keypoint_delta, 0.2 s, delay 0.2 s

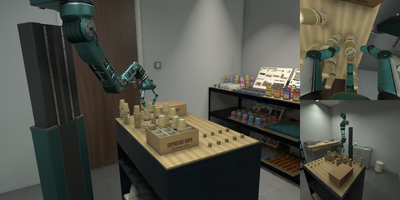R -34 321 1355, 0 100 0, -100 0 -8, 62, tips 0 -39 152, 34 20 152, -34 20 152. Base. Camera 534, -1 22 98, 100 5 0

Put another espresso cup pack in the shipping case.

R494508507499501502499500502t500500500i500500500m500500500 B500500500
